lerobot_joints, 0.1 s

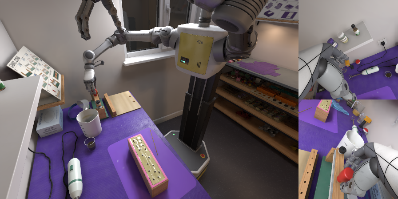R joints 49 80 -68 77 -51 47 115, 624 -429 170, 0 0 -100, 61 79 0, 36, tips 14 25 134, 26 77 135, 7 77 135, -11 45 69. L joints 111 39 -64 88 79 -97 72, 674 -6 607, 0 0 -100, -100 0 0, 104, tips 9 10 133, 25 -112 135, 6 -113 135, -11 -113 131. Torso joints 883. Base. Camera 893 461 687, -54 -61 -58, -74 67 -1
{"right_j1.pos": 49.4, "right_j2.pos": 79.7, "right_j3.pos": -67.6, "right_j4.pos": 77.1, "right_j5.pos": -51.1, "right_j6.pos": 46.8, "right_j7.pos": 115.0, "right_grip.pos": 35, "right_thumb_x.pos": 14.3, "right_thumb_y.pos": 24.8, "right_thumb_z.pos": 134.1, "right_index_x.pos": 25.8, "right_index_y.pos": 76.6, "right_index_z.pos": 135.3, "right_middle_x.pos": 7.0, "right_middle_y.pos": 77.1, "right_middle_z.pos": 135.2, "right_ring_x.pos": -10.6, "right_ring_y.pos": 44.5, "right_ring_z.pos": 68.9, "left_j1.pos": 111.0, "left_j2.pos": 38.7, "left_j3.pos": -63.5, "left_j4.pos": 88.5, "left_j5.pos": 79.1, "left_j6.pos": -96.7, "left_j7.pos": 72.4, "left_grip.pos": 100, "left_thumb_x.pos": 8.8, "left_thumb_y.pos": 9.9, "left_thumb_z.pos": 133.1, "left_index_x.pos": 24.9, "left_index_y.pos": -112.5, "left_index_z.pos": 134.8, "left_middle_x.pos": 6.5, "left_middle_y.pos": -112.6, "left_middle_z.pos": 135.3, "left_ring_x.pos": -11.3, "left_ring_y.pos": -113.2, "left_ring_z.pos": 131.3, "t1.pos": 883.4, "forward.pos": 0.0, "left.pos": 0.0, "turn_left.pos": 0.0}

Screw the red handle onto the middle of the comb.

{"right_j1.pos": 52.8, "right_j2.pos": 71.8, "right_j3.pos": -66.5, "right_j4.pos": 63.0, "right_j5.pos": -48.3, "right_j6.pos": 69.8, "right_j7.pos": 87.4, "right_grip.pos": 35, "right_thumb_x.pos": 14.0, "right_thumb_y.pos": 24.7, "right_thumb_z.pos": 134.0, "right_index_x.pos": 25.8, "right_index_y.pos": 76.5, "right_index_z.pos": 135.2, "right_middle_x.pos": 7.0, "right_middle_y.pos": 76.8, "right_middle_z.pos": 135.1, "right_ring_x.pos": -10.6, "right_ring_y.pos": 43.2, "right_ring_z.pos": 71.1, "left_j1.pos": 110.9, "left_j2.pos": 38.8, "left_j3.pos": -63.5, "left_j4.pos": 88.6, "left_j5.pos": 79.1, "left_j6.pos": -96.7, "left_j7.pos": 72.3, "left_grip.pos": 100, "left_thumb_x.pos": 8.8, "left_thumb_y.pos": 9.9, "left_thumb_z.pos": 133.1, "left_index_x.pos": 24.9, "left_index_y.pos": -112.5, "left_index_z.pos": 134.8, "left_middle_x.pos": 6.5, "left_middle_y.pos": -112.6, "left_middle_z.pos": 135.3, "left_ring_x.pos": -11.3, "left_ring_y.pos": -113.2, "left_ring_z.pos": 131.3, "t1.pos": 883.6, "forward.pos": 0.0, "left.pos": 0.0, "turn_left.pos": 0.0}
